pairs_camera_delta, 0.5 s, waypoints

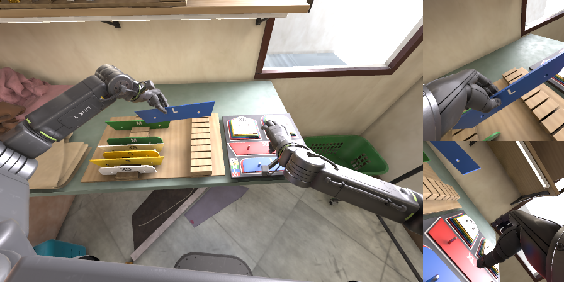R 195 -7 575, 8 12 99, -22 -97 13, 72, tips 13 -3 105, 18 81 105, 3 81 105, -11 82 102, -23 83 88. L -172 -115 614, 40 65 65, -3 72 -70, 0, tips 13 -33 104, 20 -44 105, 4 -44 105, -8 -35 47, -19 -35 43. Base. Head 4 51. Camera 581, 0 -63 -78

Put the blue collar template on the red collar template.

R: position x=-44 y=-38 z=-35 rotation rx=+29.8 ry=+5.5 rz=-9.9 middle middle_x=+0 middle_y=+0 middle_z=+0 ring ring_x=+0 ring_y=+0 ring_z=+0 | L: position x=+205 y=+2 z=-19 rotation rx=-5.9 ry=+14.8 rz=-3.7 thumb thumb_x=+2 thumb_y=-19 thumb_z=-8 index index_x=-2 index_y=+10 index_z=-5 middle middle_x=+0 middle_y=+8 middle_z=-4 ring ring_x=+0 ring_y=+0 ring_z=+0 little little_x=+0 little_y=+0 little_z=+0 | base forward=+0 left=+0 turn_left=+0.0 | head pan=+0.1 tilt=+0.0
